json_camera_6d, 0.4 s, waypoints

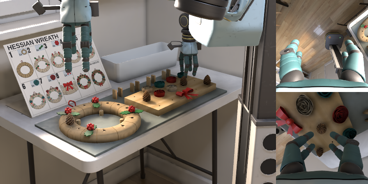R 214 -91 1966, 1 93 37, -18 -37 91, 40, tips 19 -28 131, 19 28 131, -19 28 131, -19 -28 131. L -132 -79 1031, 1 93 37, -5 -37 93, 112, tips 19 66 131, 19 -66 131, -19 -66 131, -19 66 131. Base. Camera 754, -1 -93 -37
{"right": {"position": [0.214, -0.091, 1.966], "rotation": [-0.984, 0.075, -0.160, -0.176, -0.365, 0.914], "gripper": 0.040, "thumb": [0.019, -0.028, 0.131], "index": [0.019, 0.028, 0.131], "middle": [-0.019, 0.028, 0.131], "ring": [-0.019, -0.028, 0.131]}, "left": {"position": [-0.132, -0.079, 1.031], "rotation": [-0.999, 0.032, -0.042, -0.051, -0.374, 0.926], "gripper": 0.112, "thumb": [0.019, 0.066, 0.131], "index": [0.019, -0.066, 0.131], "middle": [-0.019, -0.066, 0.131], "ring": [-0.019, 0.066, 0.131]}, "base": [0.000, 0.000, 0.000]}

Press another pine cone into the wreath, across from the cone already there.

{"right": {"position": [0.214, -0.052, 1.979], "rotation": [-0.984, 0.075, -0.160, -0.176, -0.365, 0.914], "gripper": 0.039, "thumb": [0.019, -0.028, 0.131], "index": [0.019, 0.027, 0.131], "middle": [-0.019, 0.027, 0.131], "ring": [-0.019, -0.027, 0.131]}, "left": {"position": [-0.132, -0.079, 1.031], "rotation": [-0.999, 0.033, -0.042, -0.051, -0.375, 0.926], "gripper": 0.112, "thumb": [0.019, 0.066, 0.131], "index": [0.019, -0.066, 0.131], "middle": [-0.019, -0.066, 0.131], "ring": [-0.019, 0.066, 0.131]}, "base": [0.000, 0.000, 0.000]}
